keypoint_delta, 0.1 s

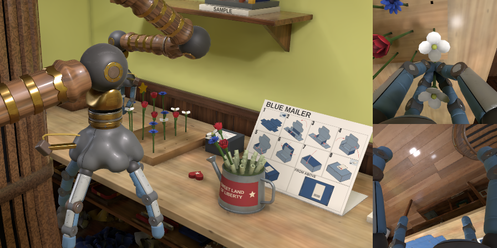R -137 489 856, 0 100 0, 49 0 87, 195, tips 0 -110 179, 109 0 179, 0 109 179, -109 0 179. L -254 654 1979, 0 100 -1, -3 -1 -100, 0, tips 0 10 180, 10 0 179, 0 -10 180, -10 0 179. Camera 816, 1 34 94, 100 -2 0

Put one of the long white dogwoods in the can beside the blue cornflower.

R500500500500500500500499500 L499492500500500500500500500t500493497i491500495m500512494r507501496
